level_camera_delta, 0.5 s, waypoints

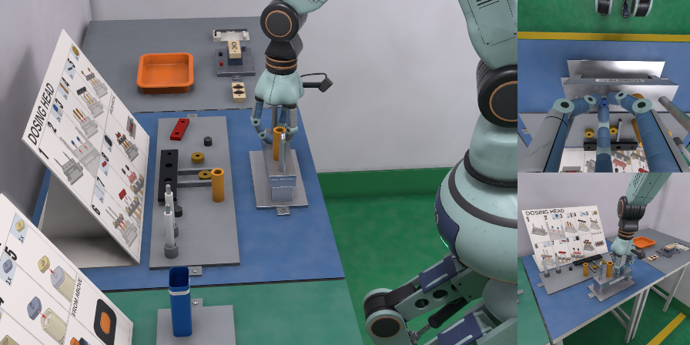R 41 733 1197, -3 100 -2, -41 -3 -91, 10, tips 0 -12 146, 12 6 147, -12 7 147. Camera 811, 0 56 83, 100 -1 0

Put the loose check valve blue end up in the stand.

R500500500500500500514t500492500i506503500m495503500
